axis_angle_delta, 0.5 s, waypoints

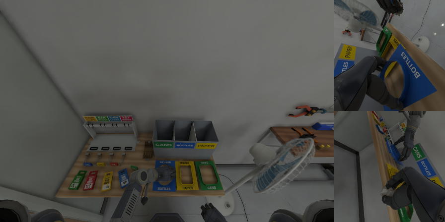R 189 -210 842, 44 0 -90, 55 79 27, 14, tips 16 27 125, 21 55 126, 4 57 126, -13 51 123, -28 51 109. L 368 15 872, 44 -1 -90, 3 100 0, 96, tips 16 13 122, 21 -110 122, 4 -109 125, -13 -103 121, -28 -102 104. Base. Head 0 42. Camera 115 0 1648, 74 0 -67, 0 -100 0

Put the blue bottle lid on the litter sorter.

right position: 0.0 0.0 0.0; rotation: 0.44 0.00 -0.90 0.7; gripper: 0.0; thumb: 0.0 0.4 -0.1; index: 0.0 -0.2 -0.1; middle: 0.0 -0.1 0.0; ring: 0.0 -0.1 -0.1; little: 0.0 0.0 0.0
left position: -0.8 -5.6 10.5; rotation: 0.05 -0.12 -0.99 0.5; gripper: 9.3; thumb: -0.2 -1.6 0.3; index: 0.0 1.2 0.4; middle: 0.0 1.2 0.2; ring: 0.1 0.0 0.1; little: 0.0 -0.2 -0.1
base: 0.0 0.0 0.0
head: -0.9 -0.9
